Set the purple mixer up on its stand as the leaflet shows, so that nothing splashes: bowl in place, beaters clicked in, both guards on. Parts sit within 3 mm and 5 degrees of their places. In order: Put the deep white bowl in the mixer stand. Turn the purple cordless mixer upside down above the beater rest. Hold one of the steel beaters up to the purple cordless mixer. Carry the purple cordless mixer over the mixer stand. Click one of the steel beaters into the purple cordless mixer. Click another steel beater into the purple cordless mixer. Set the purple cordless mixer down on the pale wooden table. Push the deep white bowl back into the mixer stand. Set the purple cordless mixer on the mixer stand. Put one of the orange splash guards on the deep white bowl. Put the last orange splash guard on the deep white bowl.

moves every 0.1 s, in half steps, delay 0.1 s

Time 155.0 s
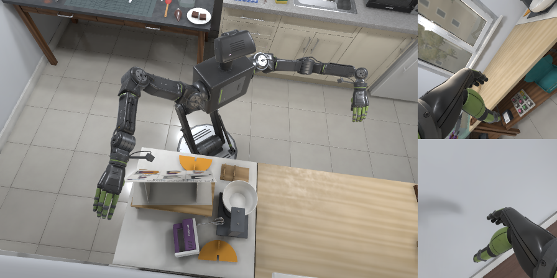C563 R433737301473573437508437423092t515493624i521600626m504600625r488601622l472600604e441722426 L729803451524591465524529593086t515503624i521403625m504403625r488402622l473403606e665788521

hold
L499498502
B500500498
B500501494
B500502487
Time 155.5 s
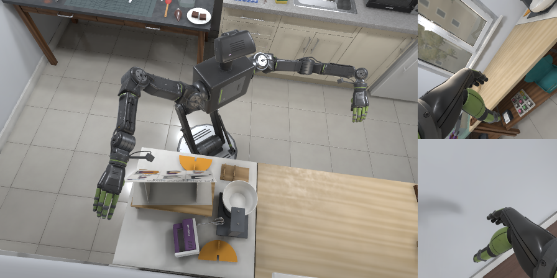C563 R433737302473573437508437423092t515493624i521600626m504600625r488601622l472600604e440722427 L729803450524591465525529593086t515503624i521403625m504403625r488402622l473403606e665788520

B500503481
B500503474
B500504469
B499505462
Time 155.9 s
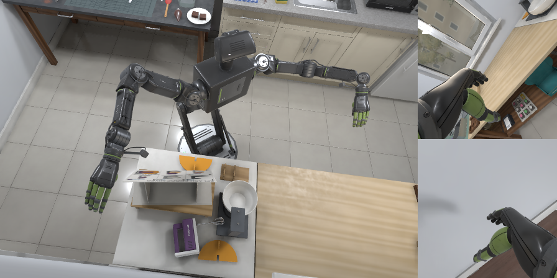C563 R422737309469573439503437423092t515493624i521600626m504600625r488601622l472600604e437722435 L728803439522591464530529591086t515503624i521403625m504403625r488402622l473403606e669788511

B499506457
L499498504 B500506451
B500507446
B500508441
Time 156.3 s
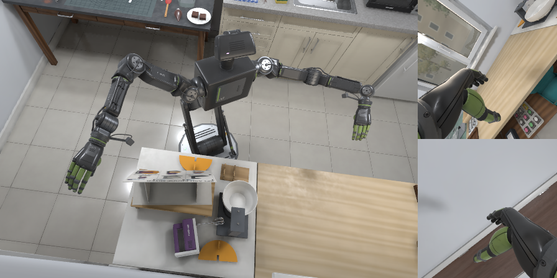C563 R401737328461573444492437423092t515493624i521600626m504600625r488601622l472600604e433722451 L722803415517591461542529586086t515503624i521403625m504403625r488402622l473403606e673788494

B499508437
B500508433
B500509429
B500510425
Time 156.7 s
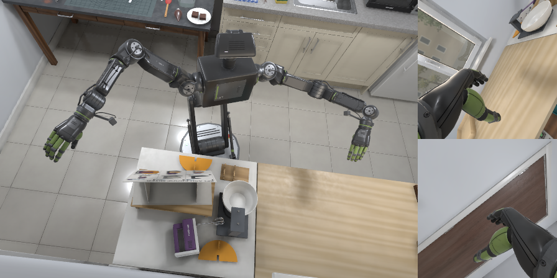C563 R377737359451573452477437426092t515493624i521600626m504600625r488601622l472600604e432722475 L707803383509591459558529576086t515503624i521403625m504403625r488402622l473403606e675788469

B499510422
B499511419
B500511418
B500511416
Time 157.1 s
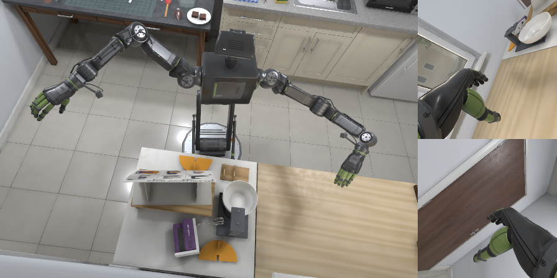C563 R355738403441573465461437433092t515493624i521600626m504600625r488601622l472600604e436722503 L682803348499591458574529560086t515503624i521403625m504403625r488402622l473403606e671788439

B500511415
B500511415
B500511414
B500511414
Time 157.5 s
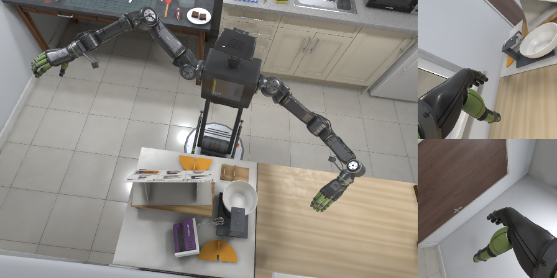C563 R344737454434573482445437446092t515493624i521600626m504600625r488601622l472600604e448722531 L647803318488591460587529539086t515503624i521403625m504403625r488402622l473403606e658788409

B499511416
B499511417
B500511418
B500510421
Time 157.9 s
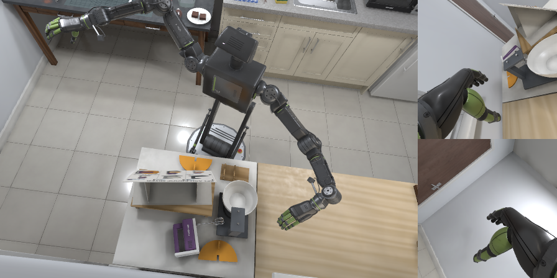C563 R346737507432573499433437461092t515493624i521600626m504600625r488601622l472600604e466722554 L605803299478591464594529516086t515503624i521403625m504403625r488402622l473403606e639788383

B500510424
B500509427
B500509430
B499509434
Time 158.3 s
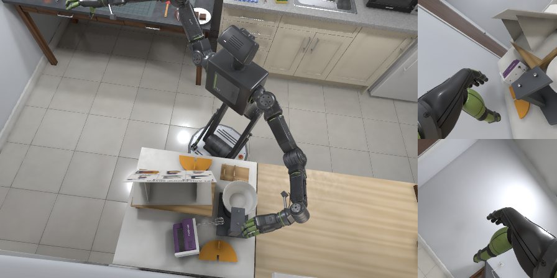C563 R360737552433573514426437477092t515493624i521600626m504600625r488601622l472600604e486722571 L564803291471591470596529494086t515503624i521403625m504403625r488402622l473403606e617788366

B499508438
B500507443
B500507448
B500506454
